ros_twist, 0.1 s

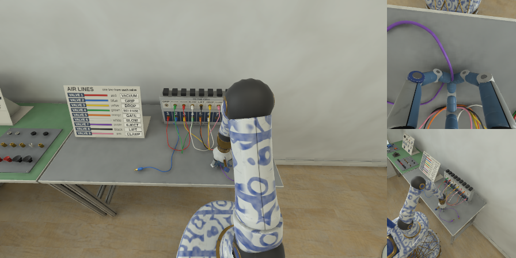R 431 14 860, -1 0 -100, 44 90 0, 0, tips 0 -8 132, 5 5 133, -6 4 134. Base. Head 0 48. Camera 19 151 1594, 67 0 -74, 0 -100 0

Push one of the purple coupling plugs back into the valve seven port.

twist: {linear: {x: 0.000, y: 0.080, z: 0.001}, angular: {x: 0.00, y: 0.00, z: 0.00}}
gripper: {position: 0.000}
thumb: {thumb_x: 0.000, thumb_y: 0.000, thumb_z: 0.000}
index: {index_x: 0.000, index_y: 0.000, index_z: 0.000}
middle: {middle_x: 0.000, middle_y: 0.000, middle_z: 0.000}
cmd_vel: {linear: {x: 0.000, y: 0.000}, angular: {z: 0.00}}
head: {pan: 0.00, tilt: 0.00}
